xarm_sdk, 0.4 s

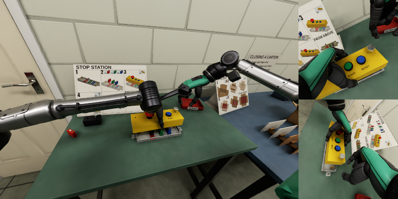R 445 -346 1047, 1 0 -100, 54 84 1, 16, tips 15 25 124, 15 69 125, 6 43 74, -10 40 66, -22 39 59. L 447 -211 988, -5 -30 -95, -99 16 0, 68, tips 15 -4 124, 21 -87 125, 5 -87 125, -12 -87 122, -28 -87 109. Base. Camera 152 -34 1299, 78 -33 -53, -36 -93 5
right.set_servo_cartesian([445.3, -345.8, 1047.1, 179.5, 0.2, 147.2])
right.set_gripper_position(143)
right.move_thumb(15.1, 24.9, 123.9)
right.move_index(14.8, 69.1, 125.1)
right.move_middle(6.5, 43.1, 73.9)
right.move_ring(-9.8, 40.3, 65.9)
right.move_little(-21.6, 38.9, 59.4)
left.set_servo_cartesian([446.5, -211.1, 988.5, 179.9, -17.9, -99.0])
left.set_gripper_position(603)
left.move_thumb(15.5, -4.1, 124.4)
left.move_index(21.4, -87.1, 125.3)
left.move_middle(4.5, -87.3, 125.5)
left.move_ring(-12.2, -86.6, 121.9)
left.move_little(-28.4, -87.5, 108.8)
base.move(0.0, 0.0, 0.0)

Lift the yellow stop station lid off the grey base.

right.set_servo_cartesian([445.3, -345.0, 1047.5, 179.6, 0.3, 147.2])
right.set_gripper_position(144)
right.move_thumb(15.3, 25.1, 123.9)
right.move_index(14.6, 68.6, 125.0)
right.move_middle(6.4, 43.2, 73.8)
right.move_ring(-9.8, 40.3, 65.5)
right.move_little(-21.4, 38.9, 59.4)
left.set_servo_cartesian([432.3, -112.7, 997.8, 179.7, -17.8, -99.0])
left.set_gripper_position(472)
left.move_thumb(15.4, -35.1, 121.4)
left.move_index(21.0, -70.3, 124.2)
left.move_middle(4.4, -81.3, 124.5)
left.move_ring(-12.5, -82.6, 121.5)
left.move_little(-28.3, -86.6, 108.7)
